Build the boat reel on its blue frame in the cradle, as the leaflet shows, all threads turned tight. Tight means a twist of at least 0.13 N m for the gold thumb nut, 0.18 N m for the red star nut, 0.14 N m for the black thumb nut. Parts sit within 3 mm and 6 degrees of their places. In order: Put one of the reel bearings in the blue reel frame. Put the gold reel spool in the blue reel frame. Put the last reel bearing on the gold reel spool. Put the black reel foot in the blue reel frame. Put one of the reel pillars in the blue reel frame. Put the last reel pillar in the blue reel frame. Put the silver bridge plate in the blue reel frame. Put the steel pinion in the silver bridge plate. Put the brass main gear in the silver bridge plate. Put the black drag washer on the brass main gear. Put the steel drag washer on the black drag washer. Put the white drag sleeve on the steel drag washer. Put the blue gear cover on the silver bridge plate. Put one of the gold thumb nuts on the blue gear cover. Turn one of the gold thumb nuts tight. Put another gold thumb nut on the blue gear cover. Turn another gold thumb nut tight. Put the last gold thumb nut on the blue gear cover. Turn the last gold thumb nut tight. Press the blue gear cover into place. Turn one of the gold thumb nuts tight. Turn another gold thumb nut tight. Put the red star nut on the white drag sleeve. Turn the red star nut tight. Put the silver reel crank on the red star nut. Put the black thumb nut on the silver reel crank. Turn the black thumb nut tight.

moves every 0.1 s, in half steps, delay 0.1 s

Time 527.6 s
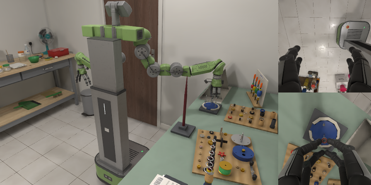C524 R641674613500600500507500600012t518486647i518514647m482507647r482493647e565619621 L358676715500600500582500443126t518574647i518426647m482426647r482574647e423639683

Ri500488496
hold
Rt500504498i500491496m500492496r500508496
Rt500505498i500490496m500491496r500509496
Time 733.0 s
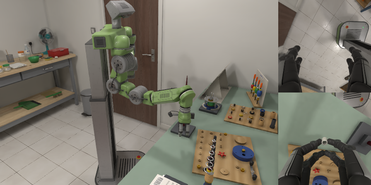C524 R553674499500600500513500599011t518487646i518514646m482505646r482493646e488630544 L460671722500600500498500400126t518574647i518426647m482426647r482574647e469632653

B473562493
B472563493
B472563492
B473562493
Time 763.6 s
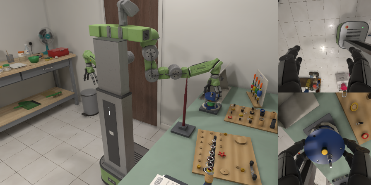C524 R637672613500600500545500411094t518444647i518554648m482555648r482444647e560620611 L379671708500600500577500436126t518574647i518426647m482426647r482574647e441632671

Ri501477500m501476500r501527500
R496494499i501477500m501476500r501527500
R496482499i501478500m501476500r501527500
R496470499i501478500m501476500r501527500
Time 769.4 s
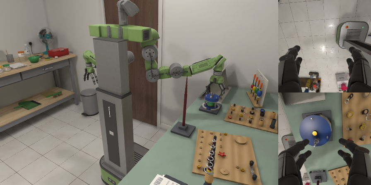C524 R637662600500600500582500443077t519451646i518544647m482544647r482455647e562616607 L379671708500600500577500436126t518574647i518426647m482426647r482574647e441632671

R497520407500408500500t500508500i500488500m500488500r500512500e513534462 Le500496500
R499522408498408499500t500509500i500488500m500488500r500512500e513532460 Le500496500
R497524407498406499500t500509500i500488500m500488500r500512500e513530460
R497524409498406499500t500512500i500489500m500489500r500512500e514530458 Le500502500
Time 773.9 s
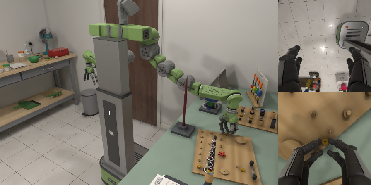C524 R635695524500600500455500589016t519485647i518518647m482513646r482489647e573625568 L379671708500600500577500436126t518574647i518426647m482426647r482574647e442631671

Rm500496500r500505500
Rm500496500r500505500
Rm500496500
Rm500495500
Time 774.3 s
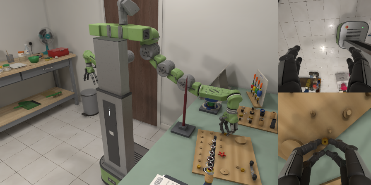C524 R635696524500600500455500589017t519485646i518518647m482509647r482494647e573625568 L379671708500600500577500436126t518574647i518426647m482426647r482574647e442631671

Rm500497500
Rt500504499i500494498m500495498r500506497
Rt500502500i500498500m500497499r500502499
Rm500496499
Rt500502499i500496499m500494498r500506498
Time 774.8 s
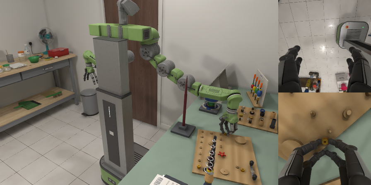C524 R635696524500600500455500589015t519486646i518517647m482507647r482494647e573625568 L379671708500600500577500436126t518574647i518426647m482426647r482574647e442631671

Rt500506497i500490496m500489495r500511495
Rt500508497i500486495m500486493r500515493
Rt500508497
Rm500486493
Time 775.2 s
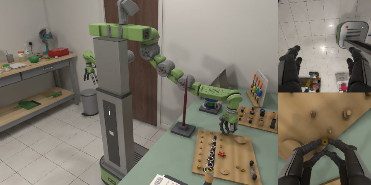C524 R635696524500600500455500589013t519487646i518516646m482506647r482495647e573625568 L379671708500600500577500436126t518574647i518426647m482426647r482574647e442631671

Rt500509497i500489496r500514493
hold
hold
hold
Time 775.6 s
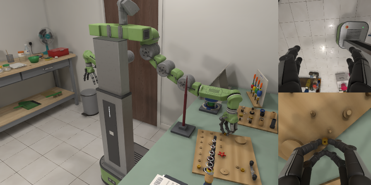C524 R635696524500600500455500589013t519487646i518515646m482506646r482495647e573625568 L379671708500600500577500436126t518574647i518426647m482426647r482574647e442631671

hold
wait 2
R497474501
R497446503500498500500
R499426519500490500500
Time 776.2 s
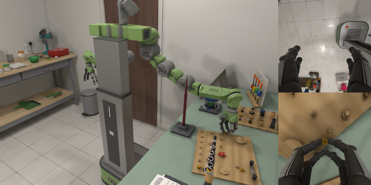C524 R635691524500600500454500589013t519487646i518515646m482506646r482495647e572625569 L379671708500600500577500436126t518574647i518426647m482426647r482574647e442631671

R500418545500478500500
R501420586500460500500
R502428623502442501500
R503436647501428503500
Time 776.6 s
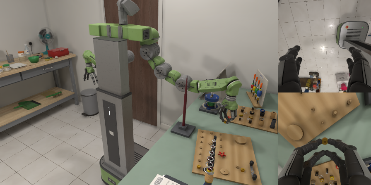C524 R635677536501600499437501578013t519487646i518515646m482506646r482495647e570628574 L379671708500600500577500436126t518574647i518426647m482426647r482574647e442631671

R505436659501420503500
R506438663501420503500
R504438660501420503500
R504438662501420503500
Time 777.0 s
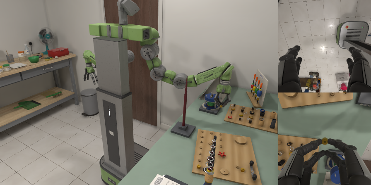C524 R636664568501600499406501534013t519487646i518516646m482506646r482495647e568630590 L379671708500600500577500436126t518574647i518426647m482426647r482574647e442631671

R504440662503420503500
R502458662503420503500
R502482662504420501500
R502504655502424501500
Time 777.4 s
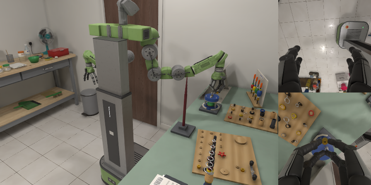C524 R637654605500600499404500470012t519487646i518515646m482506646r482495647e565619608 L379671708500600500577500436126t518574647i518426647m482426647r482574647e442631671

R502522640502430501500
R501548603502448501500
R501566565502466501500
R499552530
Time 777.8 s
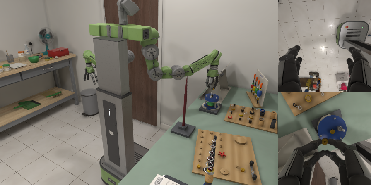C524 R637663628499600499423499436012t519487646i518515646m482506646r482495647e566627617 L379671708500600500577500436126t518574647i518426647m482426647r482574647e442631671

R497526507503496499500
hold
hold
hold
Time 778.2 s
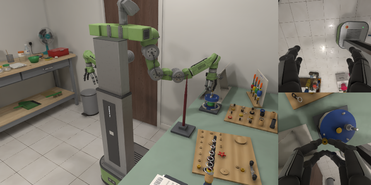C524 R637666629500600500424500435012t519487646i518515646m482506646r482495647e566630618 L379671708500600500577500436126t518574647i518426647m482426647r482574647e442631671

hold
R504500495
R511502489
R511502487
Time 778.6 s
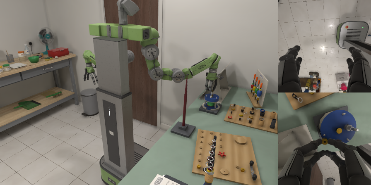C524 R638666628500600500424500435012t519487646i518515646m482506646r482495647e567630617 L379671708500600500577500436126t518574647i518426647m482426647r482574647e442631671

R506504490e507496498
R503508493e501502498
R499514497e496506499
R498516499
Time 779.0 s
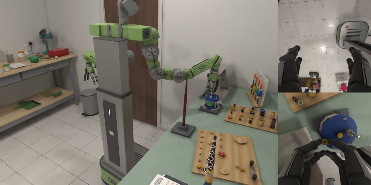C524 R640668626500600500424500435012t519487646i518515646m482506646r482495647e568629617 L379671708500600500577500436126t518574647i518426647m482426647r482574647e442631671

R497510501
R498504499
hold
hold
R503500503500546500500
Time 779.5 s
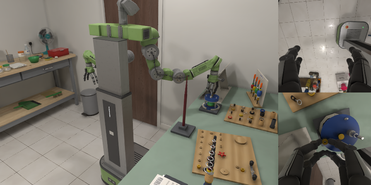C524 R640670626500600500424500435012t519487646i518516646m482506646r482495647e567631617 L379671708500600500577500436126t518574647i518426647m482426647r482574647e442631671

R510500506500596500500
R516500504500618500500
R517500500500620500500
R517500496500620500500
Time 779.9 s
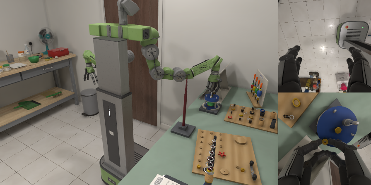C524 R642670627500600500401500483012t518487646i518516646m482506646r482495647e568627617 L379671708500600500577500436126t518574647i518426647m482426647r482574647e442631671

R516500493501620498500
R513500488501620498500
R509498487500620500500e507484494
R506498483500620500500
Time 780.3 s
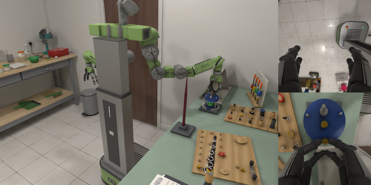C524 R646670625500600500430500572012t518487646i518516646m482506646r482495647e571621616 L379671708500600500577500436126t518574647i518426647m482426647r482574647e442631671

R505500482500620500500
R499500480501620498500
R495498481501622498500
R492498482500620500500
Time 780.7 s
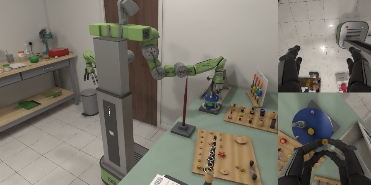C524 R647670622500600500499500600012t518487646i518516646m482506646r482495647e571618615 L379671708500600500577500436126t518574647i518426647m482426647r482574647e442631671

R489500483500620500500
R486500486500620500500
R483498489500612500500t500506497i500491497m500489495r500511495e486500497
R488498493500572500500t500502499i500497499m500496498r500504498e492510499
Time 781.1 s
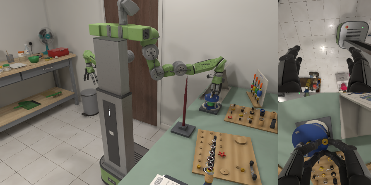C524 R645670619500600500575500566012t518487646i518516646m482506646r482495647e569614614 L379671708500600500577500436126t518574647i518426647m482426647r482574647e442631671

R494500498500530500500t500499500i500501500m500501500r500499500e498508499
Rt500498500i500501500m500501500r500499500
Rt500498500i500502500m500502500r500498500
R498498499t500498500i500502500m500502500r500498500
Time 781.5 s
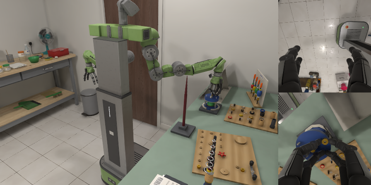C524 R644670618500600500593500538016t518485646i518518646m482508647r482493647e567615613 L379671708500600500577500436126t518574647i518426647m482426647r482574647e442631671

Rt500495500i500505500m500506500r500494500
Rt500496500i500504500m500509500r500489500
Rt500499500i500501500
Ri500498500
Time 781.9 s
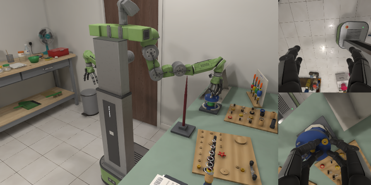C524 R644670618500600500592500538024t518481646i518522646m482516647r482485647e567615613 L379671708500600500577500436126t518574647i518426647m482426647r482574647e442631671

R500498500500492500500t500501500i500497500
R505496504500452500500i500497500
R512494509500408500500
R512496513500382500500
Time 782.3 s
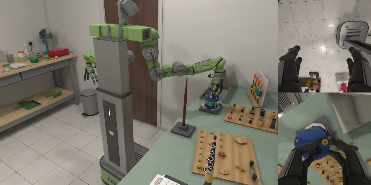C524 R645670619499600500575500566020t518482646i518518646m482518647r482482647e569616614 L379671708500600500577500436126t518574647i518426647m482426647r482574647e442631671

R509498516501378498500
R504498517501378498500
R500496517500380500500
R495496518500378500500
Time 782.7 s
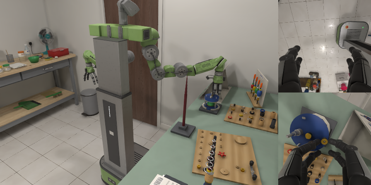C524 R647670622500600500508500600020t518482646i518518646m482518647r482482647e571618615 L379671708500600500577500436126t518574647i518426647m482426647r482574647e442631671

R491498518500380500500
R487500516500378500500
R486498514500378500500
R483498511500378500500
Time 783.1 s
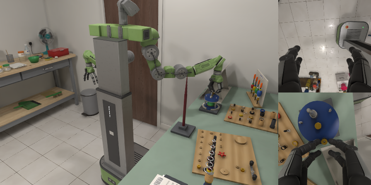C524 R645670626500600500429500570020t518482646i518518646m482518647r482482647e571622617 L379671708500600500577500436126t518574647i518426647m482426647r482574647e442631671

R481498505500380500500
R480500501500380500500
R479498498500380500500
R481498495500378500500
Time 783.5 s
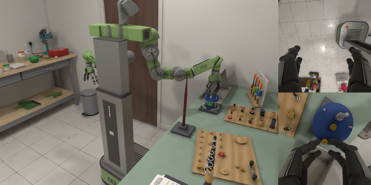C524 R642670627500600500402500480020t518482646i518518646m482518647r482482647e568628617 L379671708500600500577500436126t518574647i518426647m482426647r482574647e442631671

R481498493500386500500
R490498494500426500500
R494498498
hold
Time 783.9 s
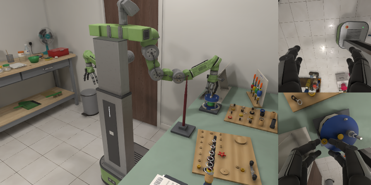C524 R640670626500600500427500432020t518482646i518518646m482518647r482482647e567631617 L379671708500600500577500436126t518574647i518426647m482426647r482574647e442631671

hold
R498498499t500502500i500498500m500497500r500504500
Rt500504500i500496500m500494500r500506500
Rt500504500i500496500
Rt500504500i500495500
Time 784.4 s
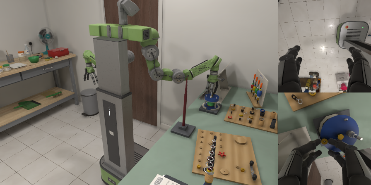C524 R640670626500600500426500432016t518484646i518516647m482515647r482486647e567631617 L379671708500600500577500436126t518574647i518426647m482426647r482574647e442631671

Rt500502499i500496498m500496498r500504498
Rt500506497i500491496m500492496r500508496
R498498499500508500500t500509496i500487494m500489494r500512494
R506498502500548500500i500488495m500491496
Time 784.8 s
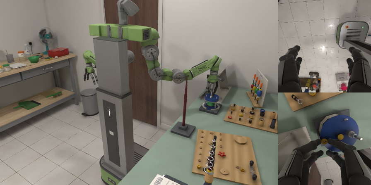C524 R639670626500600500426500432014t518485646i518515646m482510645r482490645e567631617 L379671708500600500577500436126t518574647i518426647m482426647r482574647e442631671

R511498504500592500500i500488495
R515496506500616500500t500509497m500494498r500506498
R516498502500622500500e511478500
R516498498500622500500e513482499
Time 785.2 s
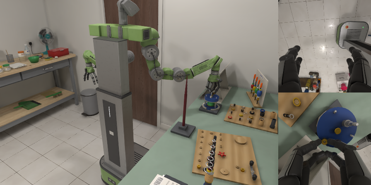C524 R642670627499600500400499491013t518486646i518515646m482506644r482494644e569626617 L379671708500600500577500436126t518574647i518426647m482426647r482574647e442631671

R516498493501620498500
R513498490501620498500
R511496487500622500500
R508496484500622500500
